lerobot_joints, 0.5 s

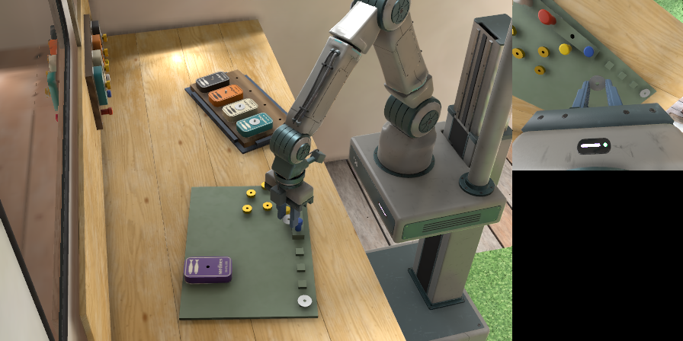R joints -19 19 8 117 -4 43 1, 457 193 114, 0 0 -100, -49 87 0, 29. Torso joints 489. Base. Camera 767 1180 1174, -17 -73 -66, -97 24 -1
{"j1.pos": -19.4, "j2.pos": 19.2, "j3.pos": 8.3, "j4.pos": 117.0, "j5.pos": -4.2, "j6.pos": 43.5, "j7.pos": 0.7, "grip.pos": 26, "t1.pos": 488.8, "forward.pos": 0.0, "left.pos": 0.0, "turn_left.pos": 0.0}

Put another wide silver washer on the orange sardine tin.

{"j1.pos": -5.5, "j2.pos": 14.3, "j3.pos": 4.7, "j4.pos": 124.5, "j5.pos": -2.3, "j6.pos": 40.8, "j7.pos": -15.2, "grip.pos": 25, "t1.pos": 488.8, "forward.pos": -0.1, "left.pos": 0.0, "turn_left.pos": 0.0}
